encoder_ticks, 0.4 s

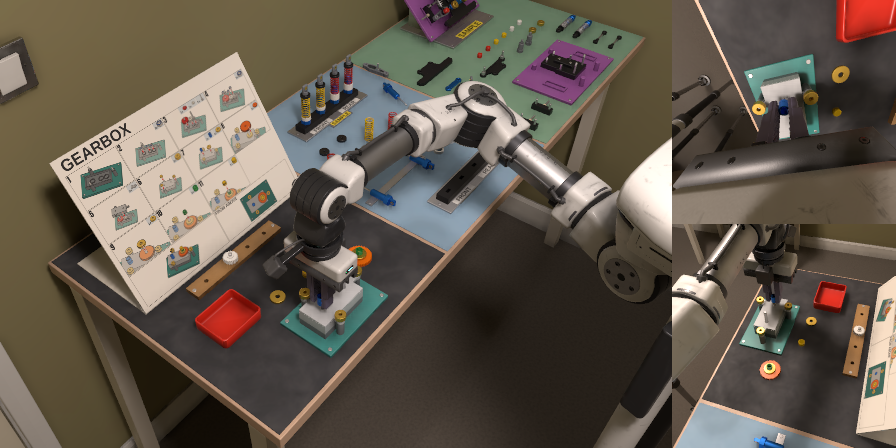R joints 3 103 -82 101 105 -95 -2, 562 376 73, 0 0 -100, 98 21 0, 14. Torso joints 512. Camera -7 815 952, 55 -45 -70, -64 -77 0
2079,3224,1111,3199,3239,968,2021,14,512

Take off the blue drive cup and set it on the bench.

1996,3218,1080,3133,3223,980,2030,0,513
